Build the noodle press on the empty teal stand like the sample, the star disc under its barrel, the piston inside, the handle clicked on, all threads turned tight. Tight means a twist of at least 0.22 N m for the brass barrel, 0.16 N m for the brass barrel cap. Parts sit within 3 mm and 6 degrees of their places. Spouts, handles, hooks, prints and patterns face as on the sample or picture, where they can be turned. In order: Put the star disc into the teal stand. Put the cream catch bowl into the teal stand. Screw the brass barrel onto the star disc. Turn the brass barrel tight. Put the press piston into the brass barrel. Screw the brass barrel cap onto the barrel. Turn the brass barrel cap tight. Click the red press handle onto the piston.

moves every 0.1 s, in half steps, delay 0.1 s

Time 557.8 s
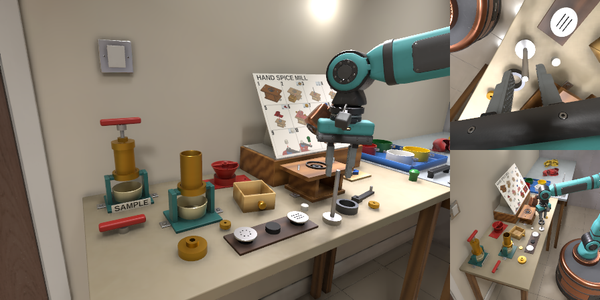C516 R568557396500600500403500525031

R501510499501500501468
hold
hold
hold
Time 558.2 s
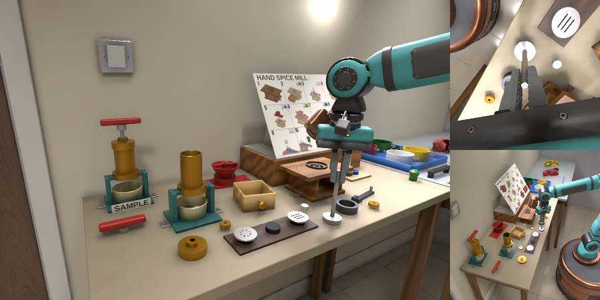C516 R568560396499600500403499525009

R500494497
R500484497500496500500
R496470498500488500500
R472450499500476500500
R442436500500466500500
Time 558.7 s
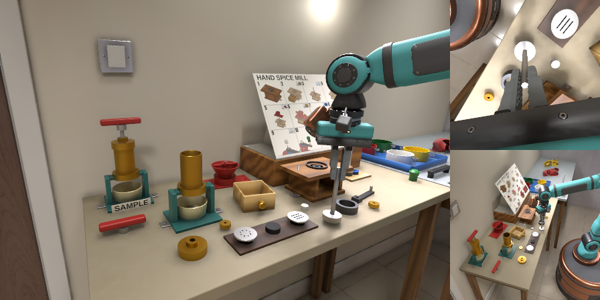C516 R566556396500600500402500519009

R414430502500458500500
R398432503500452500500
R391434501500450500500
R390434500500450500500
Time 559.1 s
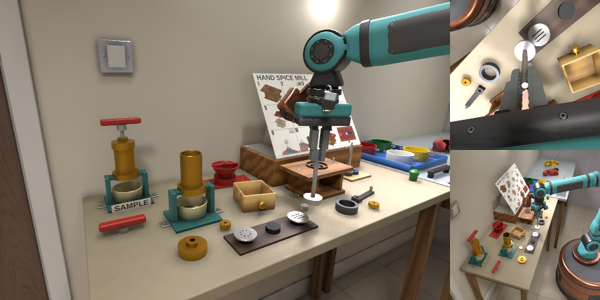C516 R549544397500600500400500491009

R390432500501450501500
R390432503500450503500
R391432501500450503500
R390432503499450501500
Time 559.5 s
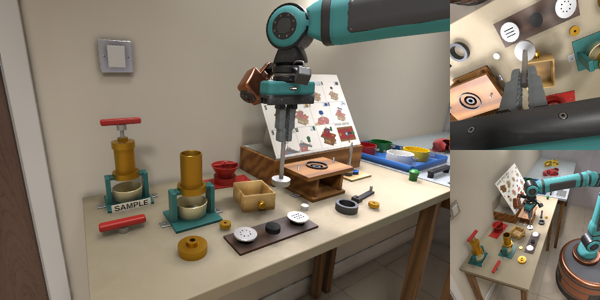C516 R530532398500600500408500461009

R391432501500450500500
R391432501500450500500
R391432501500452500500
R391432501500452500500
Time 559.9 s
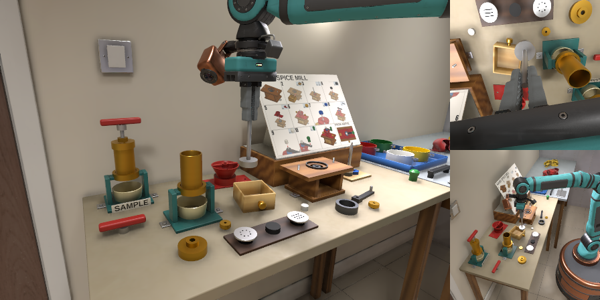C516 R512522398500600500422500438009

R388434501501450501500
R391436501500450503500
R395446500499452501500
R407462500500456500500
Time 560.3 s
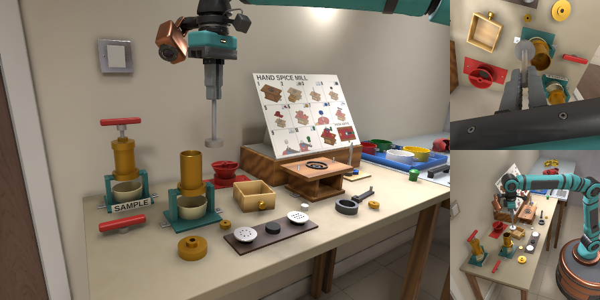C516 R490510399500600500447500415009

R435490501500466500500
R466510499500478500500
R493514498499488501500
hold
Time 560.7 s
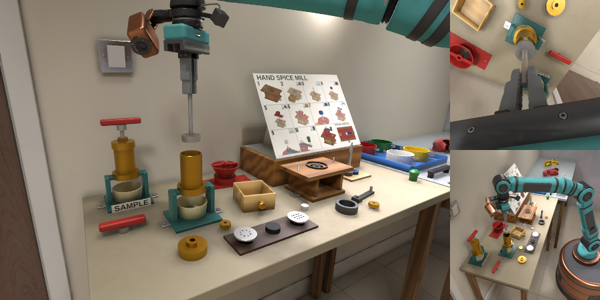C516 R481510399500600500461500408009

hold
hold
R501510499
R500522500
R500530500
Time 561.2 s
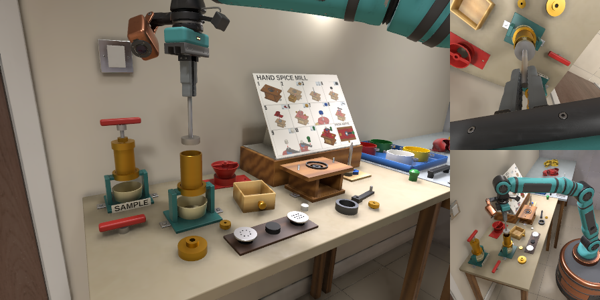C516 R481511399500600500463500407009

R503532500
R504536499
R503544497
R501560499
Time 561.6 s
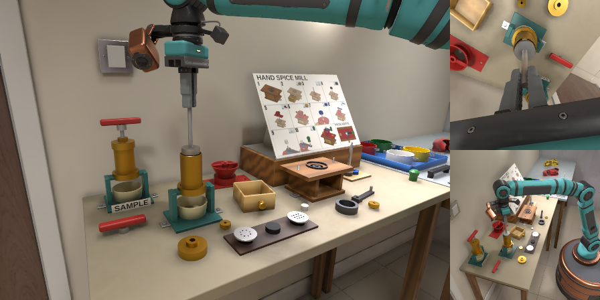C516 R481518400500600500463500407009

R501574499
R503576497
R503568497
R503550497
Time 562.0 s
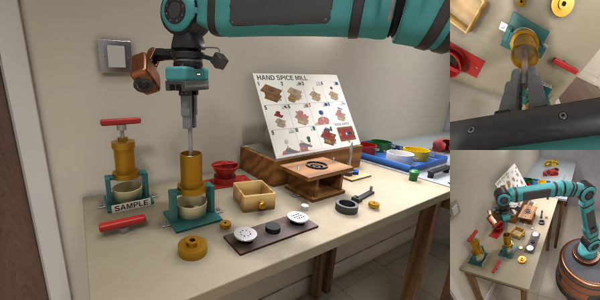C516 R481531400500600500463500407009

R501532499
R501514499
hold
hold
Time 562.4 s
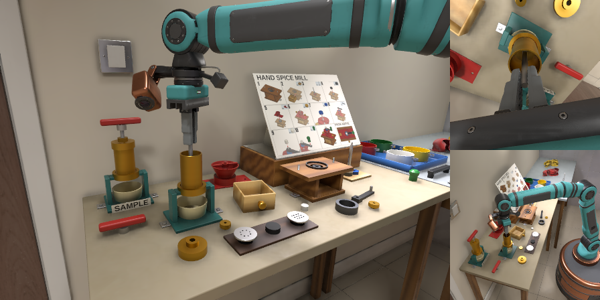C516 R481538400500600500463500407009

R503498497500500500515
hold
hold
hold
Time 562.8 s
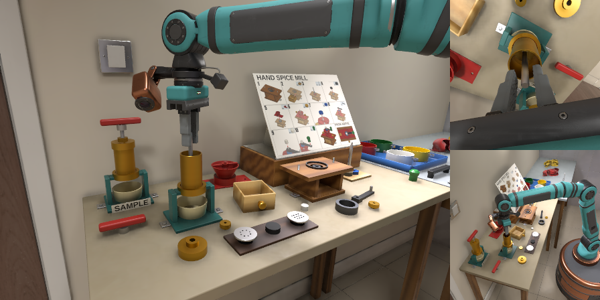C516 R481538399500600500463500407024

R503496500
R503484500501494501500
R501468499501488501500
R503438494500474500500
R503416486501462499500
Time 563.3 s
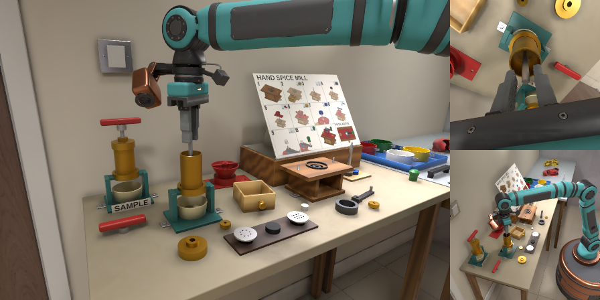C516 R481534400500600500469500405024

R507408463501452499500
R512418434500448500500
R515454406500444500500
R517494390500444500500
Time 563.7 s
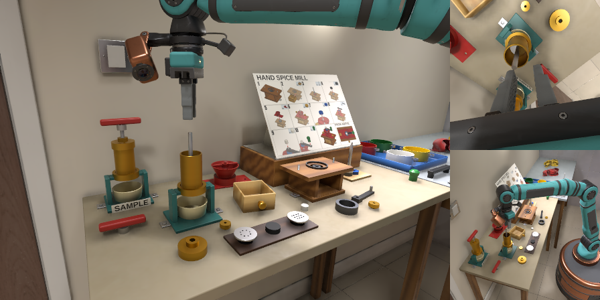C516 R482520390500600500500500400024

R516534389500444500500
R514558396500444500540
R512580414500444500540
R510598432500444500540
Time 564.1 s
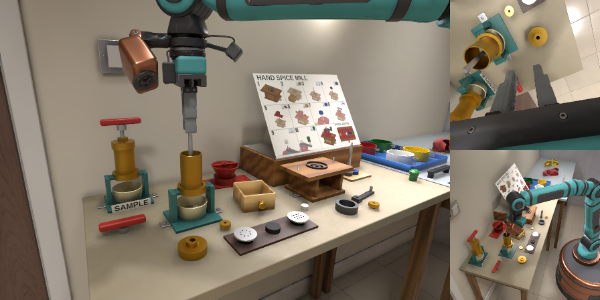C516 R484527374500600501530501405034

R508610456497444500531
R505618476497444500500
R503622492499444499500
R503622497500444500500
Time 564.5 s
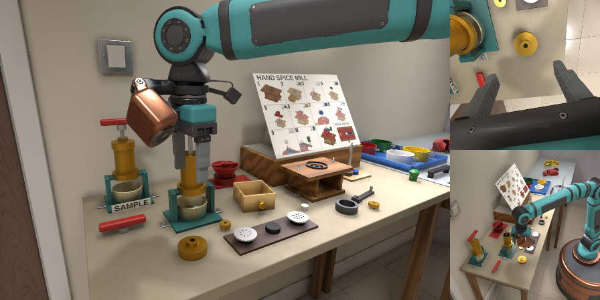C516 R485547367500600500561500420076

R503616497500446500500
R501604499500452500500
R501580499500462500500
R501554499500474500500
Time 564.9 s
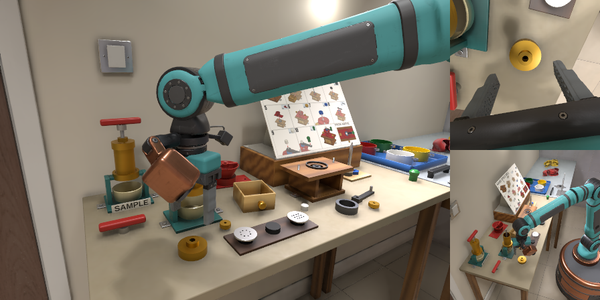C516 R485568366500600500583500444076

R503526497
hold
R501498499
hold
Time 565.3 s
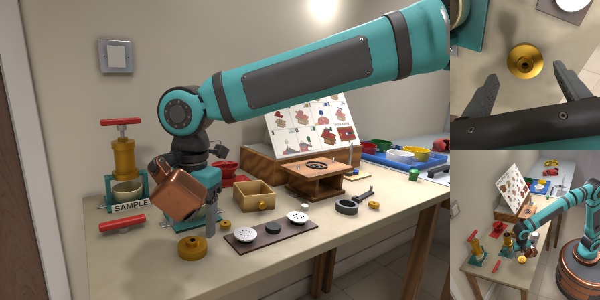C516 R485573366500600500587500451076

hold
R501508499
R501522499
R503542500
R503554500
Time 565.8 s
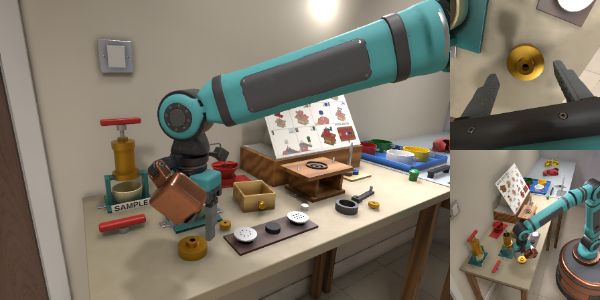C516 R485576366500600500587500451076

R503552500
R501538499
R503520497
R503506497500498503460
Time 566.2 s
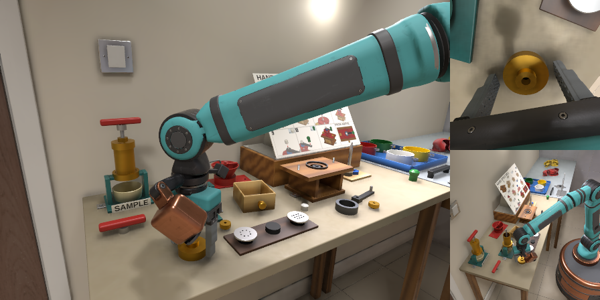C516 R485585367501600500587500451076

R501500499500498503460
R501498499500500500460
R501498499500500500490
R501496499500500500490
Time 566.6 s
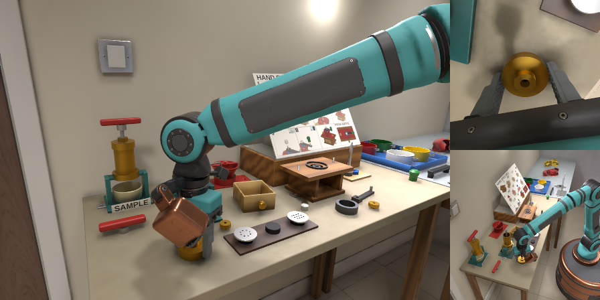C516 R485585366500600500587500451059

R501484499500494500490
R501468499500486500500
R501436499500470500500
R501408499500456500500
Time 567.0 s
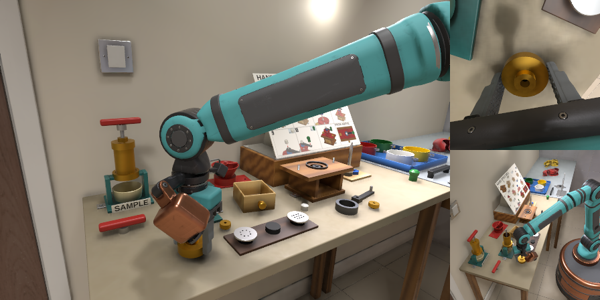C516 R485582367500600500590500456059

R503384497500446500500
R503372500500440500500
R501368504500438500500
R501370513500436500500
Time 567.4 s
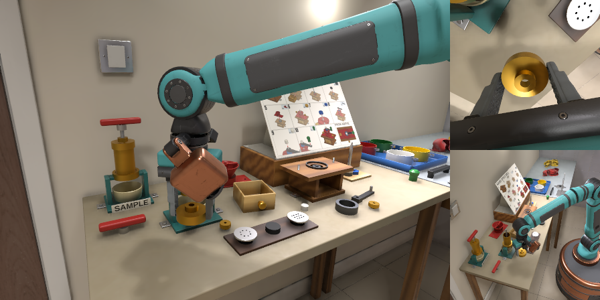C516 R485563367500600500599500488059

R498376530501436499500
R496382545503436500500
R493392565501436501500
R491402580500436500500
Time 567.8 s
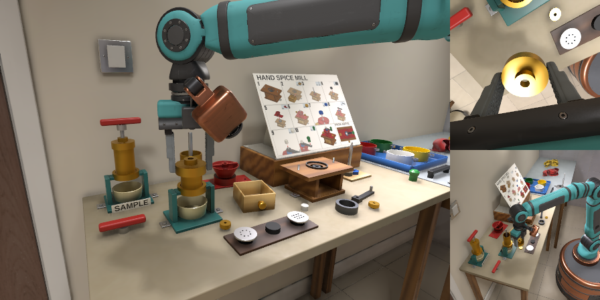C516 R484541372500600500596500527059

R492412593500438500500
R490422597501438499500
R490436597503440500500
R492452590503444500500
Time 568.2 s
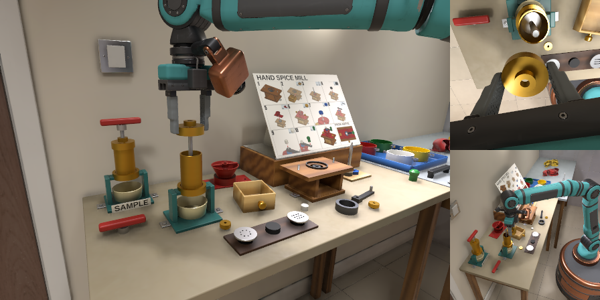C516 R482525391500600500576500565059

R496482562501456501500
R498506532501470501500
R500514508
hold
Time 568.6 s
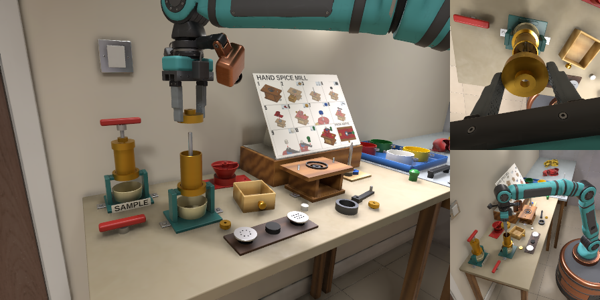C516 R481525400500600500560500580059

R503498497500498500500
hold
hold
R501508499
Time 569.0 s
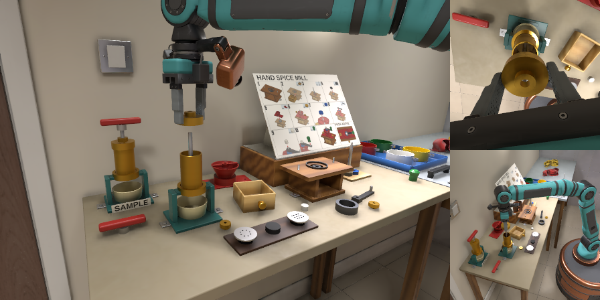C516 R481525399500600500560500580059

R501520499
R501534499
R501538499
R501534499
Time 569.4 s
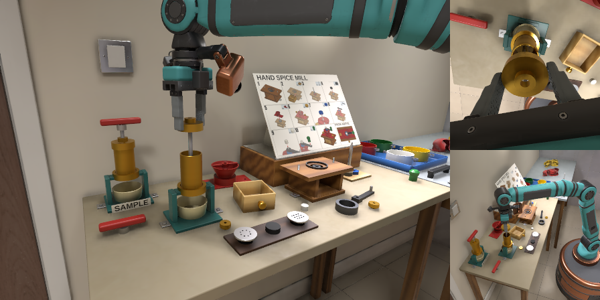C516 R481530400500600500560500580059

R503532497
R503536497
R503546497
R501544499
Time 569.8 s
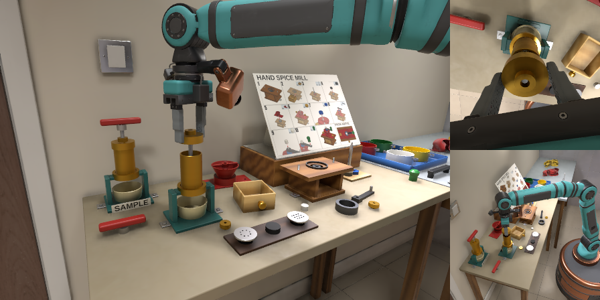C516 R481537399500600500560500580059

R503536500
R504526499
R504520499
R503512497
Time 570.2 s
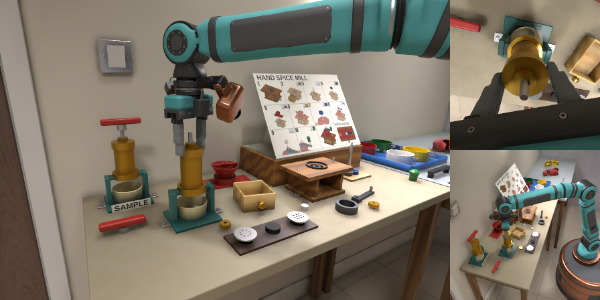C516 R481544399500600500560500580059

R501502499500508500500
R501502499500546500500
R501502499500592500500
R501502499500624500500
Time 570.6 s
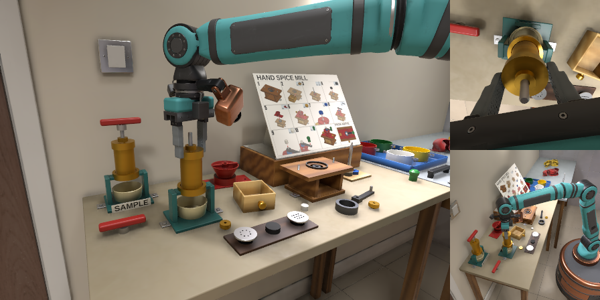C516 R481545399500600500571500571059

R501502499500634500500
R501502499500636500500
R501502499500638500500
R501500499500638500500
